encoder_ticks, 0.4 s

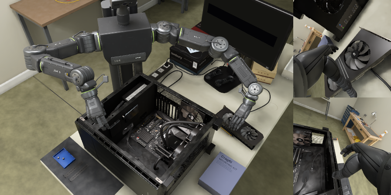R joints 117 48 -102 98 86 -62 58, 586 -166 360, 0 23 -97, 100 0 0, 60, tips 13 3 105, 20 75 106, 5 75 106, -8 34 55, -17 33 50. L joints 74 66 -102 47 146 -60 -105, 519 523 61, 13 7 -99, -48 88 0, 81, tips 12 29 91, 18 -108 92, 3 -108 93, -10 -109 90, -25 -104 72. Torso joints 677. Base. Camera 1245 -114 1169, -67 13 -73, 21 98 -2
3379,2595,882,3164,3031,1337,2705,60,13,3,105,20,75,106,5,75,106,-8,34,55,-17,33,50,2891,2794,890,2580,3709,1365,855,81,12,29,91,18,-108,92,3,-108,93,-10,-109,90,-25,-104,72,677,0,0,2048

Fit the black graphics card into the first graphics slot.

3378,2595,881,3166,3030,1338,2706,59,13,3,105,20,75,106,5,75,106,-8,34,55,-17,32,50,2814,2768,968,2539,3688,1367,835,81,12,29,91,18,-108,92,4,-108,93,-10,-109,90,-25,-104,72,678,0,0,2048
